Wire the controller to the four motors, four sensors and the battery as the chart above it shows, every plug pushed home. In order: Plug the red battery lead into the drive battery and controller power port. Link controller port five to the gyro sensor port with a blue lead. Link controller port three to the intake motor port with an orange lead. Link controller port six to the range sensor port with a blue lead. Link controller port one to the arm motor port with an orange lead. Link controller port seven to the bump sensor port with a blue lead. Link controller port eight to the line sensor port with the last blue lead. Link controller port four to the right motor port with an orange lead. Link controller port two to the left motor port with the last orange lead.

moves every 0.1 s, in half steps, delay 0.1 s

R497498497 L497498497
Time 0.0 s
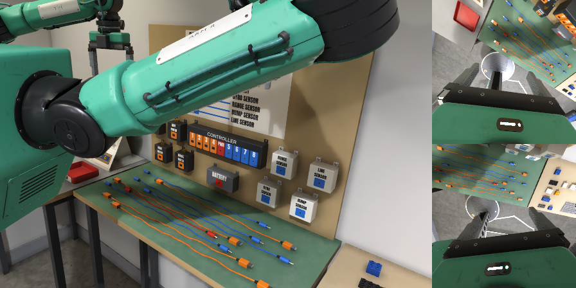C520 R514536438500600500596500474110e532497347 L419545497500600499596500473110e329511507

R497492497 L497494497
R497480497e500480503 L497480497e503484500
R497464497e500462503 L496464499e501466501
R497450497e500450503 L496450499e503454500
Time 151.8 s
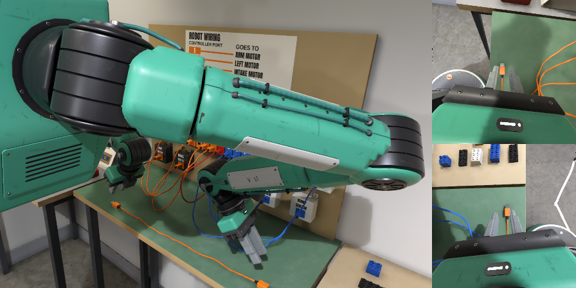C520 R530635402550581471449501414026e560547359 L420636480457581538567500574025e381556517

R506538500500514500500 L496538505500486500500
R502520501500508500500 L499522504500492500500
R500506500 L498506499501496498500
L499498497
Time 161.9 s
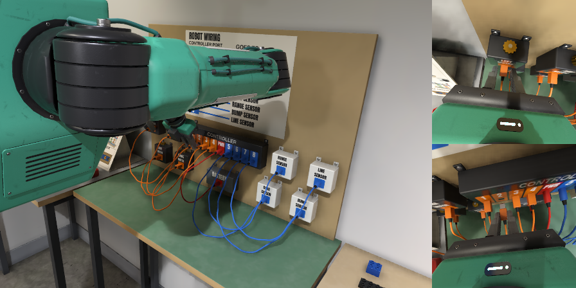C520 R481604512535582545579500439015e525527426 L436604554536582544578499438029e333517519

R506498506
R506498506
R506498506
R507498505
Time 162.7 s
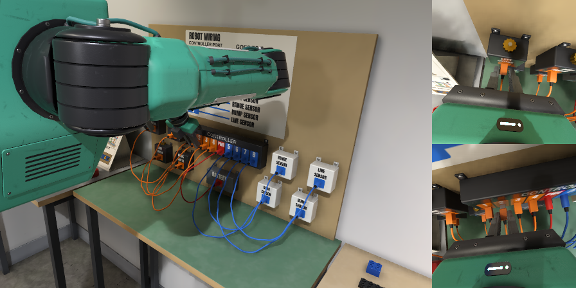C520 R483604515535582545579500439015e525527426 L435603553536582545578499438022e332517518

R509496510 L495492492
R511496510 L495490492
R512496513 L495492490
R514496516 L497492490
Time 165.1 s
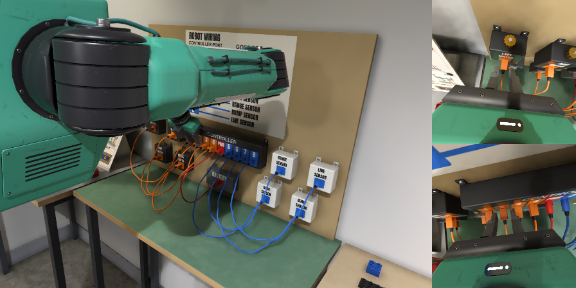C520 R484604517535583544579500439022e524527426 L433601551536582544578499438022e329516518

R499494496 L498494493
R492476487504500499500 L489478483502500501500
R486460467505500498500 L481462470
R493454436 L475462451
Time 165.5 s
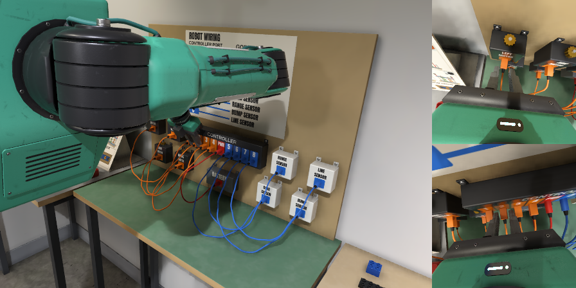C520 R483601515535582546579501439022e526524426 L432599549536582545578500438022e326516516

R507458411 L476472438
R520468399500502500500 L478484437
R527476395500504500500 L482492438500498500500
R529480396 L483498441500496500500
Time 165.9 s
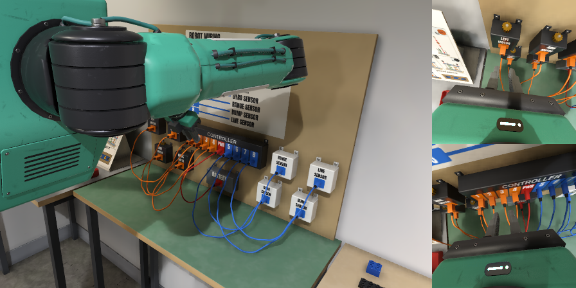C520 R484593497536581546579501438022e536518416 L427594537536582545578500438022e319516513

R530480394 L483498441e491500495
R530482394500502500500 L486498440
R532486393500504500517 L486498438499498502517
R536490394 L489498436499496502500
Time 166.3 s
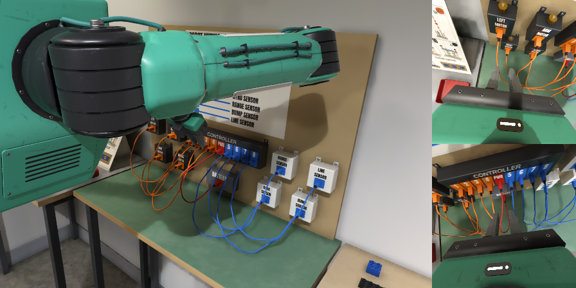C520 R490589476536581546578501437022e547515402 L423594525535582546579500439022e317517512

R542496396498504499540 L495496437500496500540
R547504400498504499533 L502496437500498500533
R548512402498504499538 L505498438500498500538
R545514412500504500500 L508498443500496500500
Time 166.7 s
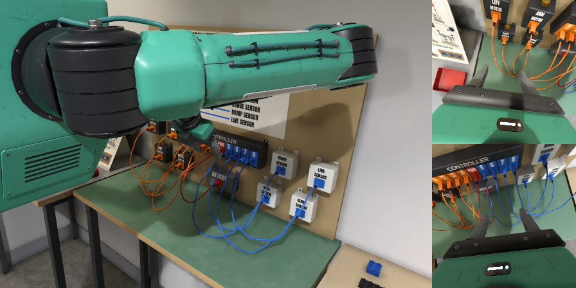C520 R498589455537581545576501436082e556514385 L422593512534582547581500441082e320518513

R539514427500504500517 L507498451500496500517
R530510445 L505498462
R520506463498502499500 L504498476
R509502480 L502498488
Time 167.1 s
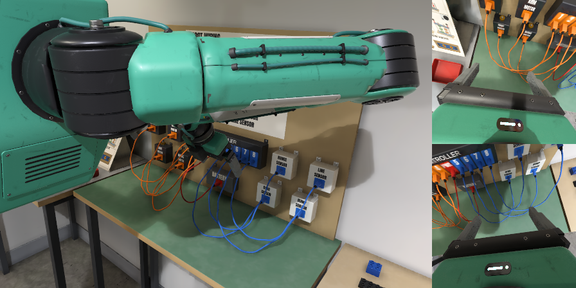C520 R506592441538581545575501434110e561516372 L423593503533582547582500443110e326519516

L499498496
hold
hold
hold
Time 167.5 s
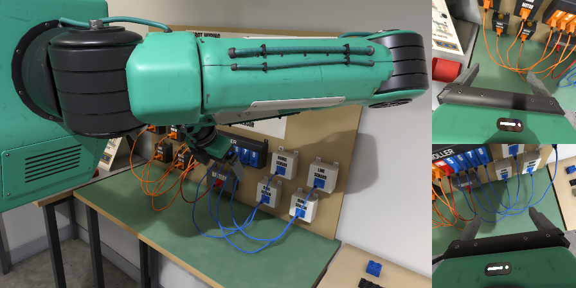C520 R507592439539581544575500434110e561516371 L423593503533582547582500443110e326519516

hold
hold
hold
hold
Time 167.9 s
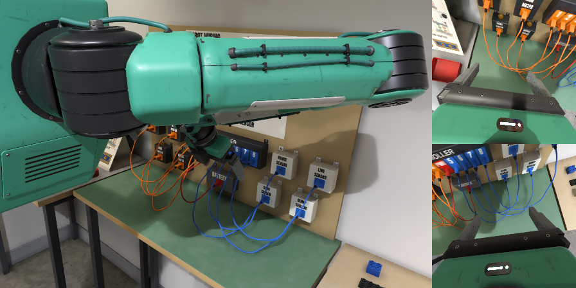C520 R507592439539581544575500434110e561516371 L423593503533582547582500443110e326519516

hold
hold
hold
hold
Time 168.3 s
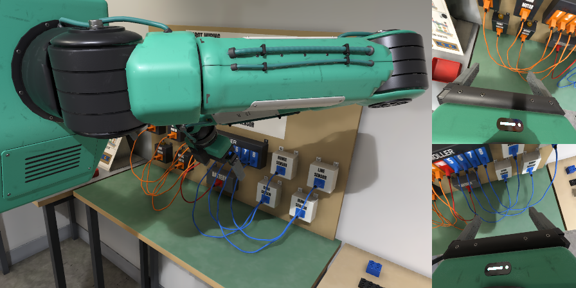C520 R507592439539581544575500434110e561516371 L423593503533582547582500443110e326519516

done
